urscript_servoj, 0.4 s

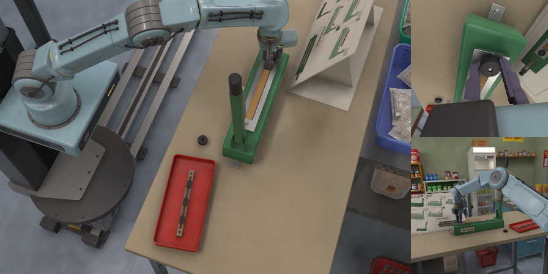R joints -17 53 23 59 -43 85 -106, 647 300 88, 0 0 -100, 88 47 0, 28. Torso joints 456. Base. Camera 823 -599 1329, -18 42 -89, 94 34 -3
servoj([-0.2988, 0.9186, 0.3935, 1.0218, -0.7555, 1.4847, -1.8438])
rq_move(155)
set_torso([0.456])
set_base([0.000, 0.000, 0.0000])

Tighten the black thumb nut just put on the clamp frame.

servoj([-0.3620, 0.9212, 0.2795, 0.9896, -0.6623, 1.4902, -1.3053])
rq_move(176)
